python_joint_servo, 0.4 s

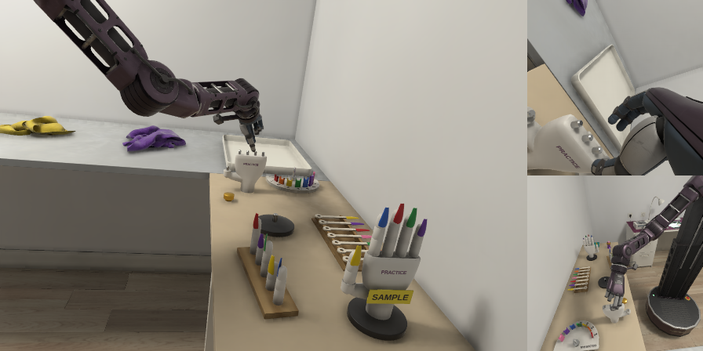R joints 9 39 23 66 54 -47 -61, 476 -542 146, 21 -33 -92, 96 24 14, 44, tips 13 12 104, 20 67 105, 5 68 105, -8 34 56, -18 33 50. Torso joints 813. Base. Camera -592 -642 424, 94 5 -33, 9 -99 12
arm.servo_j([0.160, 0.676, 0.398, 1.150, 0.940, -0.826, -1.062])
arm.gripper.move(0.044)
arm.move_thumb(0.013, 0.012, 0.104)
arm.move_index(0.020, 0.067, 0.105)
arm.move_middle(0.005, 0.068, 0.105)
arm.move_ring(-0.008, 0.034, 0.056)
arm.move_little(-0.018, 0.033, 0.050)
torso.move(0.813)
base.move(0.000, 0.000, 0.000)

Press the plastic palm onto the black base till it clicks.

arm.servo_j([0.197, 0.642, 0.377, 1.003, 1.001, -0.726, -1.198])
arm.move_thumb(0.013, 0.011, 0.104)
arm.move_index(0.020, 0.068, 0.105)
arm.move_ring(-0.008, 0.034, 0.055)
